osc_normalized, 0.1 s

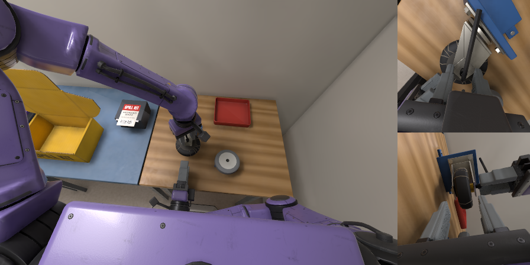R 300 73 67, 100 0 -1, 1 0 100, 49. L 394 74 118, -1 0 -100, 60 -80 -1, 34. Base. Head 5 60. Camera 116 6 658, 49 4 -87, 9 -100 0

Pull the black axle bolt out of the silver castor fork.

[0.000, 0.000, 0.000, 0.000, 0.000, 0.000, -0.05, 0.000, 0.000, 0.000, 0.000, 0.000, 0.000, 0.28, 0.000, 0.000, 0.000, 0.000, 0.000]
